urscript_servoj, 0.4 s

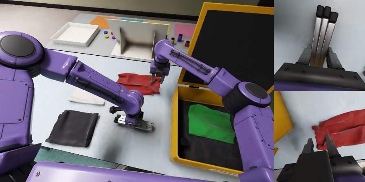R joints 83 18 96 70 -62 -111 -88, 585 -63 114, 0 0 -100, 8 100 0, 40. L joints 114 18 50 121 -68 -61 11, 354 47 38, 1 -1 -100, 99 -14 1, 45. Torso joints 677. Base. Head 6 54. Camera 123 7 643, 58 6 -81, 10 -100 0
servoj([1.4418, 0.3087, 1.6788, 1.2136, -1.0798, -1.9412, -1.5310]) # right
rq_move(145) # right
servoj([1.9867, 0.3181, 0.8811, 2.1124, -1.1952, -1.0602, 0.1966]) # left
rq_move(134) # left
set_torso([0.677])
set_base([0.000, 0.000, 0.0000])
set_head([0.0997, 0.9503])

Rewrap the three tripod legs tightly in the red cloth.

servoj([1.4416, 0.3094, 1.6790, 1.2147, -1.0812, -1.9412, -1.5307]) # right
servoj([2.0387, 0.2690, 0.8447, 2.3619, -1.3867, -0.9828, 0.5459]) # left
rq_move(156) # left
set_base([0.000, 0.000, 0.0001])
